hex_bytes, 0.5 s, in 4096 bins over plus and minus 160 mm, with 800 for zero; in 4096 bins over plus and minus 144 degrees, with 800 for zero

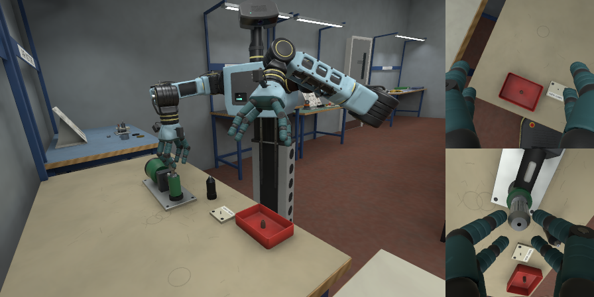R -181 240 715, 0 100 0, 59 0 81, 28, tips 18 -22 131, 19 22 131, -19 22 131, -19 -22 131. L 79 118 505, -32 83 -46, -82 0 57, 112, tips 19 66 131, 19 -66 131, -19 -66 131, -19 66 131. Base. Camera 399, -2 27 96, 100 6 0

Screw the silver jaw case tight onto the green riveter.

80C85B8028008016F1BFB800800800800800800800800800800800800800800800800800800000800800800800800800800800800800800800800800800
